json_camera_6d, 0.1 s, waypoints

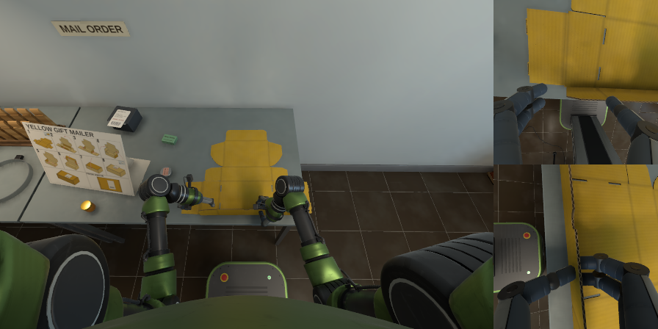R 52 194 899, -41 24 88, 1 -96 26, 0, tips 0 -7 125, 12 8 128, -12 6 128. L -189 160 852, 10 40 91, 100 -4 -9, 85, tips 0 53 146, 12 -48 146, -12 -52 147. Base. Head 0 60. Camera 925, 0 -50 -87
{"right": {"position": [0.052, 0.194, 0.899], "rotation": [-0.912, -0.114, -0.393, 0.008, -0.965, 0.262], "gripper": 0.000, "thumb": [0.000, -0.007, 0.125], "index": [0.012, 0.008, 0.128], "middle": [-0.012, 0.006, 0.128]}, "left": {"position": [-0.189, 0.160, 0.852], "rotation": [-0.003, -0.916, 0.401, 0.995, -0.043, -0.090], "gripper": 0.085, "thumb": [0.000, 0.053, 0.146], "index": [0.012, -0.048, 0.146], "middle": [-0.012, -0.052, 0.147]}, "base": [0.000, 0.000, 0.000], "head": [-0.002, 1.048]}

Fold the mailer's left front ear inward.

{"right": {"position": [0.053, 0.197, 0.903], "rotation": [-0.916, -0.110, -0.386, 0.011, -0.968, 0.252], "gripper": 0.001, "thumb": [0.000, 0.006, 0.117], "index": [0.012, -0.007, 0.118], "middle": [-0.012, -0.007, 0.120]}, "left": {"position": [-0.207, 0.189, 0.847], "rotation": [0.003, -0.909, 0.418, 0.992, -0.050, -0.117], "gripper": 0.073, "thumb": [0.000, 0.046, 0.146], "index": [0.012, -0.042, 0.144], "middle": [-0.012, -0.045, 0.147]}, "base": [0.000, -0.001, 0.000], "head": [-0.012, 1.047]}
